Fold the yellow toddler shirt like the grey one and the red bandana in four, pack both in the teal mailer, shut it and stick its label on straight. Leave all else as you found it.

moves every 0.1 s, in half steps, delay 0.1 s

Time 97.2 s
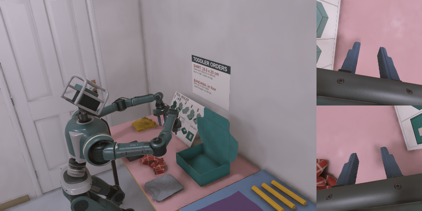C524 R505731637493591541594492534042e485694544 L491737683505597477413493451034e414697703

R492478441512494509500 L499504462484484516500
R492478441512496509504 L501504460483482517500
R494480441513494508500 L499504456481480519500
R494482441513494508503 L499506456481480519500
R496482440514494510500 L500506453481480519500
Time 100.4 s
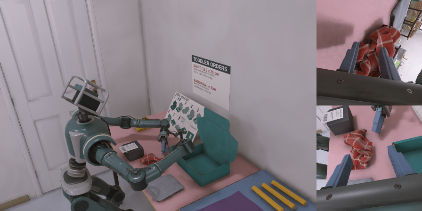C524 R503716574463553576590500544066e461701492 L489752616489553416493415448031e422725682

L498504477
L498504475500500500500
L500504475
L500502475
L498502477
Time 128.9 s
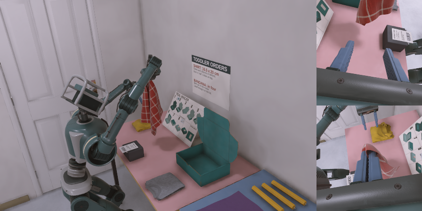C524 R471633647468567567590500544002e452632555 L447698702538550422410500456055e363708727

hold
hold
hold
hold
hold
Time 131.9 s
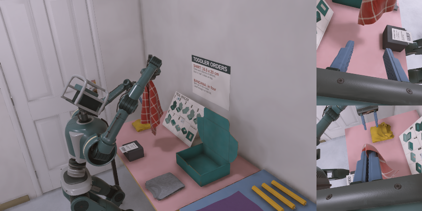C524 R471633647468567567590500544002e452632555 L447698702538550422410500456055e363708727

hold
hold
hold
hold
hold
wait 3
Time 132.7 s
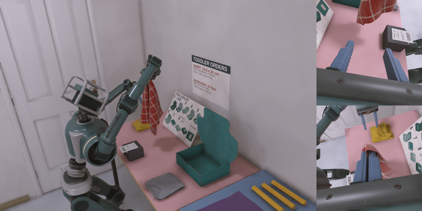C524 R471633647468567567590500544002e452632555 L447698702538550422410500456055e363708727

hold
hold
hold
hold
hold
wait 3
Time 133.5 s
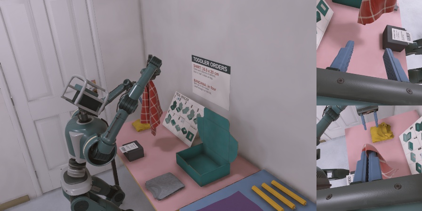C524 R471633647468567567590500544002e452632555 L447698702538550422410500456055e363708727

hold
hold
hold
hold
R505500502500506500500 L501500497501494502500
R510502505500514500500 L501502497501488502500
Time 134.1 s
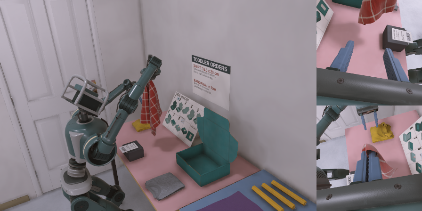C524 R472633648469567568591500542002e452632555 L447698702539550423411500455055e363708727

R510502505500518500500e499498485 L501504496503486501500
R508502506500520500500e498498484 L501504496503484501500
R510502505500520500500e497498484 L502504495501482502500
R511502507500520500500e497498486 L502504495501482502500
R511502507500522500500e495496487 L502506493503482501500
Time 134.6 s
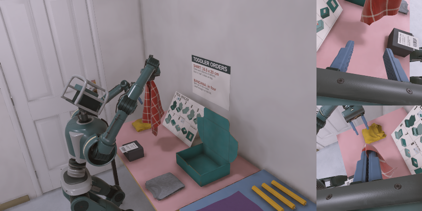C524 R474634649480567571596500527002e451631552 L447699701549552430418499443055e357708727

R513502506500524500500e493496487 L504506492503480501500
R513502506500524500500e493496487 L504504492503480501500
R511504507500524500500e490494491 L503506490501480502500
R511504507501524502500e490494491 L505508490501478502500
R513504506501526502500e493496492 L504506488501478502500
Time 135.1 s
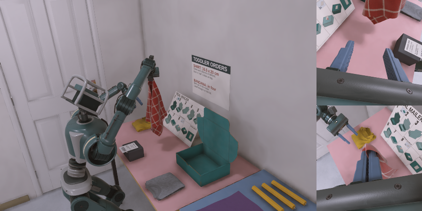C524 R477635651496567574600500505002e449630549 L448700699560554441431499428055e349706727

R513502506500526500500e494496494 L504504488503478501500
R513502506502526499500e493496498 L506506487503476501500
R513504508500528500500e492496501 L506506487503476501500
R513504506500528500500e491494503 L505506485501478504500
R511504507500526500500e491494503 L504506486501478504500
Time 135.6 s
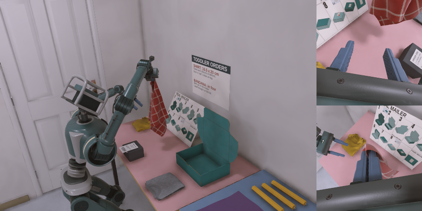C524 R481636653515567573598500480002e448629548 L450702695571556457448500415055e343703727

R513504506500528500500e490494508 L505506485503476501500
R511504507500528500500e491494510 L507504485503476501500
R511504507500528500500e491494512 L505506483501476502500
R512504504500528500500e490496514 L506506481499476504500
R512504504500526500500e489496517 L506508481499476504500
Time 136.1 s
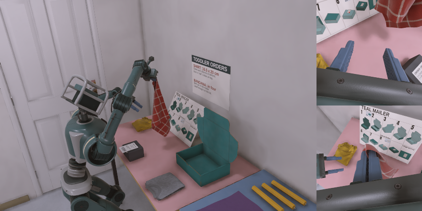C524 R484637655535567566588500453002e445627551 L451703690577559476471500404055e344702727

R512504504500526500500e485494518 L508508480499478503500
R510504505500526500500e486494522 L507506478499478503500
R510504505500526500500e491496522 L507506476501478504500
R510504505500526500500e495500523 L507506476501478504500
R510506505500526500500e496500525 L507504476499478503500
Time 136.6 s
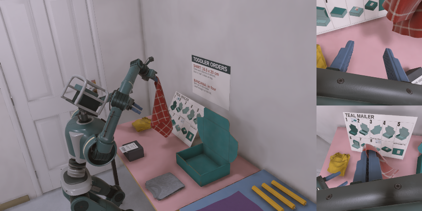C524 R487638656550567555574500433002e442627557 L453705684579561493492500400055e355704728

R510506505500526500500 L507506476499478503500
R508502504500524500500 L508506476501478502500
R507502502500522500500e490502527 L508504476501480502500
R508504504500522500500 L507504476501482502500e557494493
R510506503500522500500e495504527 L507504476501482502500
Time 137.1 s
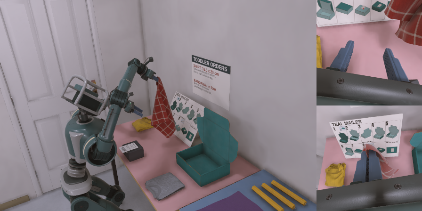C524 R490639657561567543557500418002e439627564 L455706678577563509511500401055e370704727

R507504502500520500500 L507504476499482503500
R507502502500518500500 L507506478499484503500
R505502502500518500500 L506504481501484502500
R503502503500516500500 L504504482501486502500
R504502501500510500500 L504502488501492502500
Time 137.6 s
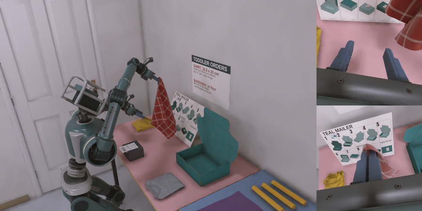C524 R491640658567567531542500409002e437627571 L457708672574564520527500404055e386703722

hold
R500500500
hold
hold
hold
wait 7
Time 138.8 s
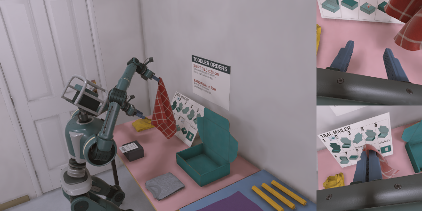C524 R492640658568567530541500409002e437628572 L457708671573564521528500404055e387702722

hold
hold
hold
hold
hold
R501500496494494500500 L497500499500504500500
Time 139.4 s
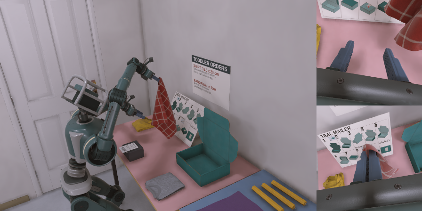C524 R492640658568567530541500409002e437628572 L457708671573564521528500404055e387702722

R500502494485488499500 L497502499500506500500
R501502491483486500500 L498502501499508498500
R501502491481486500500 L498502501499508498500
R500500489481484500500 L497502499500508500500
R500502489478484499500 L497502499500510500500
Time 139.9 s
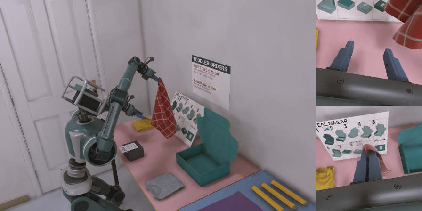C524 R492641655564572528553486416002e439629572 L457708671575564516521500402055e383704723

R500502489478482499500 L498502501500510500500
R499502490478482499500 L496502501499510498500
R502502487477482500500 L496502499499510498500
R502502489476480498500 L497502499500510500500
R500502489476480498500 L498502501500510500500
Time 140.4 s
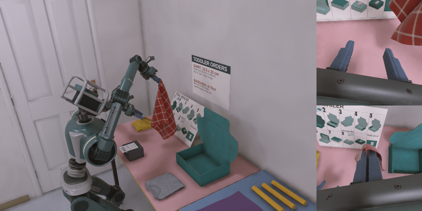C524 R492641652560577523566469432002e440630573 L456709671577563509511500401055e377705725

R500502487475480500500 L498502501499512498500
R500502487475480500500 L496502499499512498500
R502502487474478499500 L496502499499512498500
R502502487474478499500 L497502499499512498500
R500502487472478499500 L497502499500512500500
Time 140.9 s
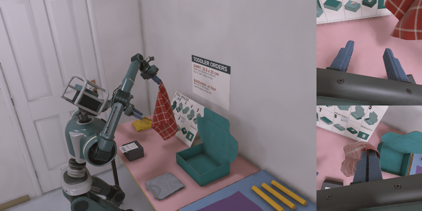C524 R492641648556581516577455455002e441631576 L455709671578562499500499400055e370706726

R500502487472478499500 L496502501500512500500
R501502485472478499500 L496502501499512498500
R501502485472478499500 L497502499499512498500
R502502487472476499500 L497502499499512498500
R502502487472476499500 L498502501499512498500
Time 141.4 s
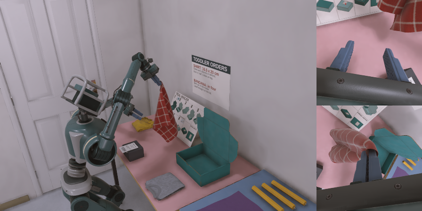C524 R492642645554584506584447486002e441633580 L454710671579561490488499401055e364707727

R501502485472478499500 L496504499500514500500
R501504485472478499500 L496502499500514500500
R502504487472476499500 L496502501499512498500
R502502487472476499500 L498504501499512498500
R499502485472478499500 L497502499499512498500
